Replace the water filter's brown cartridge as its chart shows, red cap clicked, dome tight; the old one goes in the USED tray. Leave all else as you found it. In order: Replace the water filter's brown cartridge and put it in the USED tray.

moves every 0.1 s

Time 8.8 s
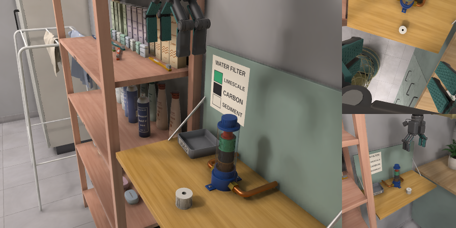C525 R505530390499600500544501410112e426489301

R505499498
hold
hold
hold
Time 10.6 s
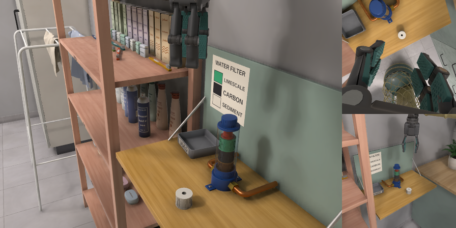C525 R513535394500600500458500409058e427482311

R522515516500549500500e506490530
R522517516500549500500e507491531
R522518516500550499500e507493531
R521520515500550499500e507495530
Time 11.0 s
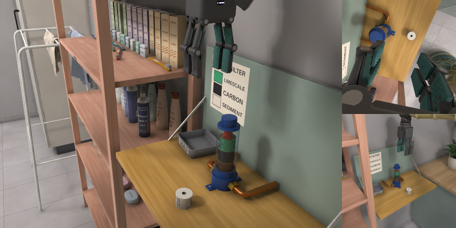C525 R523542401499600499408499461058e430479325

R519521514501549499500e506496530
R517524513501549499500e505496529
R515526511500550499500e505498528
R511526508500550500500e504497525
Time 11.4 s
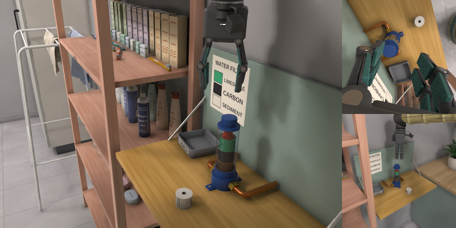C525 R530551406500600500403500525058e433477338

R508524506500547500500
R504517504500536500500e493486531
R500510502500525499500e484474546
R499505502500520499500e478471557
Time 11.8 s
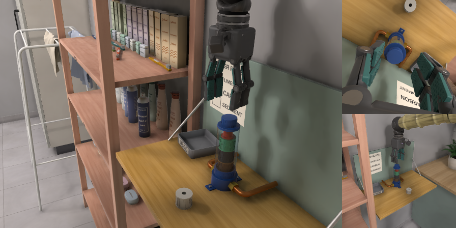C525 R533561408499600500438499578058e431472353

R499504501500519499500e479477563
R500506500499518500500e482486564
R501507500499519500500e483493569
R500507501500522500500e483501576
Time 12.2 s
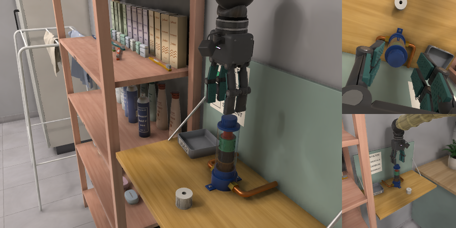C525 R533563407499600500463500593058e423465380

R499504502500521500500e485508571
R499501502500512499500e492507543
R501500500
hold
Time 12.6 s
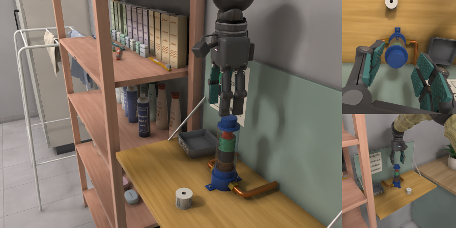C525 R533564408500600500481500598058e419467399

hold
R504502502
R508505502e507511509
R508512500e507514516
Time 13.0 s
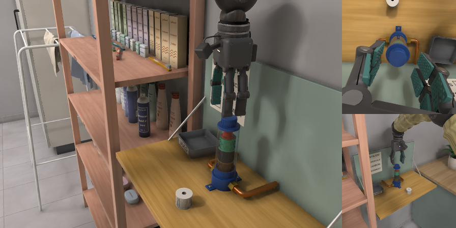C525 R535564408500600500481500598058e421469401

R505516501e505514518
R502513501e503511515
R499509500500500500484e501508513
R499505500e500505510
